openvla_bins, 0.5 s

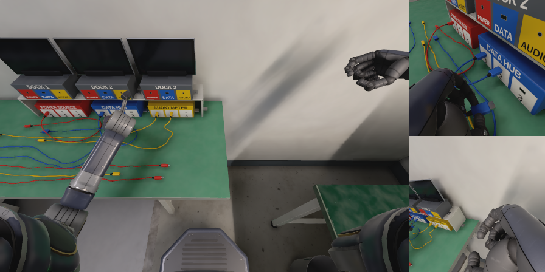R 384 -145 436, -81 46 36, -19 -79 58, 11, tips 17 29 107, 18 66 108, 6 43 74, -10 40 66, -22 39 60. L -349 -47 727, 8 11 99, 98 16 -9, 5, tips 18 -32 107, 18 -60 109, 6 -45 64, -10 -43 57, -22 -42 52. Base. Head 0 54. Camera 1411, 0 -59 -81

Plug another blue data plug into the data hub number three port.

128 128 128 128 128 128 31 128 128 128 128 128 128 128 128 128 128 128 128 128 128 128 127 107 160 129 104 95 0 128 128 128 128 128 128 128 128 128 128 128 128 128 128 128 128 128 128 128 128
